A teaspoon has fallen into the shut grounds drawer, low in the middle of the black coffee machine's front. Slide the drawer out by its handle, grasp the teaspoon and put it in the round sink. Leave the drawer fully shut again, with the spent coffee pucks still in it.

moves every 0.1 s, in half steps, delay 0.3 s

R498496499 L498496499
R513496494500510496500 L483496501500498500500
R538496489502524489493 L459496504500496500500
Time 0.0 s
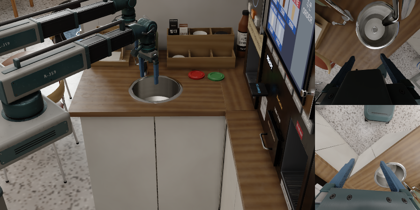C533 R484715631500600499431501573080e466652613 L459715715499600500568500427080e440652698

R565494480506540483500 L432496506500492500500
R588492474509554475489 L409496508500488500500
R602488468511560472500 L394496505500486500500
R607484464515562469495 L391496503500486500500
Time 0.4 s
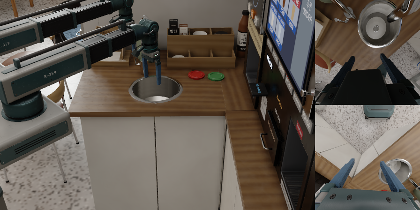C533 R492715629507600501444504583073e469652611 L451715716499600500570500429080e433652698

R605480459518562469500 L391496499500486500500
R605474456520562470496 L392496494500486500500
R604470453522560469500 L391496492500486500500
R602466449525560469496 L393496488502486501500
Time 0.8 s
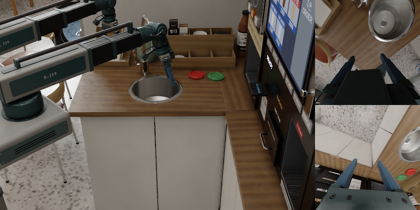C533 R511713623526596503481502598064e475652606 L431715717500600500577500436080e418652698

R599462447528558468500 L394498484502486501500
R598458444531556467495 L393498478500484500500
R596454440533554467500 L393498474499484502500
R593450436536552466496 L395496470499486502500
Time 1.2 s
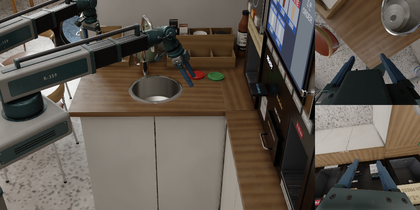C533 R533707613548588502524485596056e482652598 L409715715500600500583500444080e397652695

R590446434539548466500 L397496467500486500500
R587442432542546465495 L399498461500484500500
R583438430544544464500 L401498455502484501500
R579436429547540464496 L403498452501484503500
